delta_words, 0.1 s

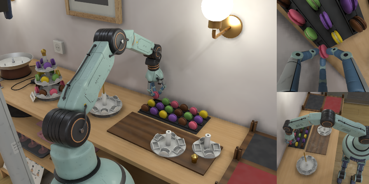R 86 737 1349, 10 99 11, -97 7 24, 22, tips 0 -20 146, 17 9 147, -17 9 147. Base. Camera 1656, -1 48 88, 100 1 0

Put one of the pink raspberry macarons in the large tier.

R left 16 up 5 away 2 cw 9 close 15t500503499i495498498m504498498
